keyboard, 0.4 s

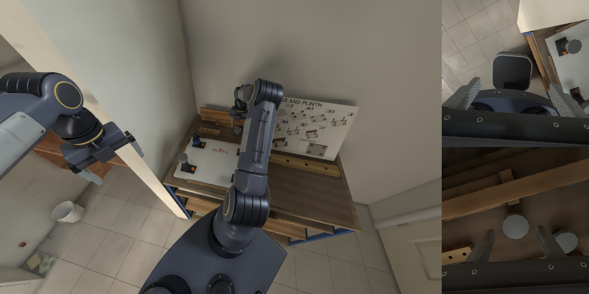R 110 648 674, 0 100 0, 91 0 -41, 66. L -285 361 213, 0 100 0, 69 0 73, 110. Base. Head -46 52. Camera 727, 0 79 61, 100 0 0

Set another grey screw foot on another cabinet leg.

R> a1 f33
